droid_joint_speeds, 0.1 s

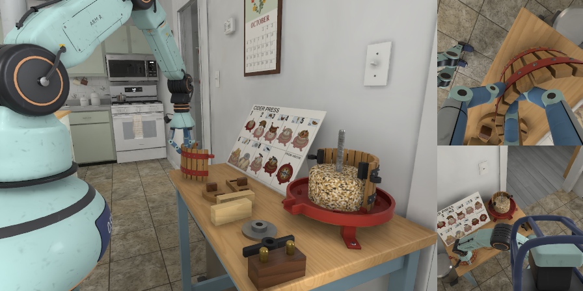R joints -46 44 93 -5 41 49, 374 396 111, -1 -1 -100, 100 0 -1, 4, tips 0 -15 144, 5 6 141, -6 6 141. Torso joints 320. Base. Camera 149 -559 351, 35 91 -22, 93 -37 -2

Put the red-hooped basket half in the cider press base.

[0.01, -0.22, 0.01, 0.02, 0.21, -0.04, 0.85, 0.000, 0.000, 0.000, 0.000, 0.000, 0.000, 0.000, 0.000, 0.000, 0.000, 0.000, 0.000, 0.00]
